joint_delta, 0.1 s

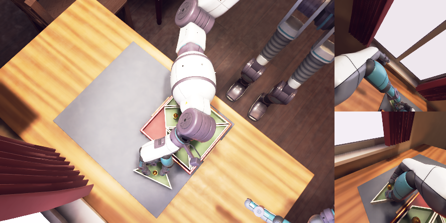R joints 49 24 -36 100 -1 -84 100, 811 -145 61, 40 30 -86, 58 -81 -1, 14, tips 21 34 153, 23 82 155, 8 54 93. L joints 67 50 -47 114 -138 54 -61, 785 125 314, 37 -83 -42, -82 -50 26, 119, tips 21 14 152, 30 -130 154, 6 -130 154. Torso joints 516. Camera 809 -103 977, -19 -15 -97, -64 77 1

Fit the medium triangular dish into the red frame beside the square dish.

R508472491485447440554499t500500500i500500500m500500500 Li500500500m500500500
